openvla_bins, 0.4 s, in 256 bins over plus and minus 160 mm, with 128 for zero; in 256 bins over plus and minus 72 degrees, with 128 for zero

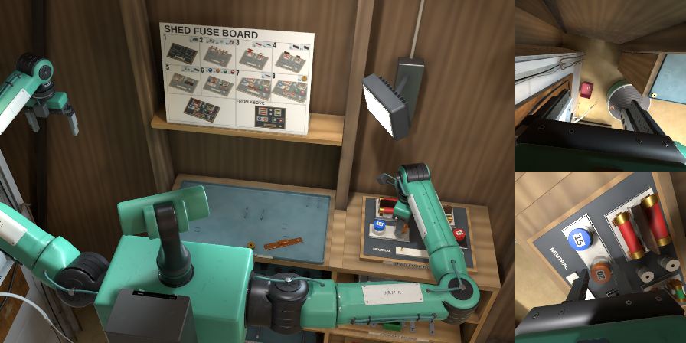R 439 164 1725, 1 72 69, 49 -61 62, 42. L -588 -124 1652, 2 72 69, 99 9 -12, 110. Base. Camera 1387, -2 -72 -69

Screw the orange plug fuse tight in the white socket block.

128 128 129 126 63 66 98 128 128 128 128 128 128 255 128 128 128
